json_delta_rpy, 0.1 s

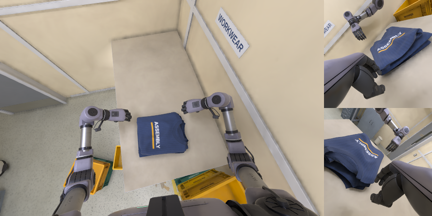R 434 -211 155, 17 0 -98, 0 100 0, 31, tips 15 23 124, 23 70 125, 5 70 125, -13 70 122, -33 71 109. L 435 223 109, 9 -10 -99, 1 99 -10, 28, tips 15 -26 124, 22 -68 125, 5 -68 125, -13 -69 122, -33 -69 109. Base. Camera 216 -6 834, 36 -4 -93, -11 -99 0

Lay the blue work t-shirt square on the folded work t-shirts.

{"left": {"position": {"x": 0.2, "y": 3.3, "z": 7.2}, "rotation": {"roll": 0.6, "pitch": -0.9, "yaw": 0.2}, "grip": 0.30, "index": {"index_x": 0.1, "index_y": -1.0, "index_z": 0.0}}}
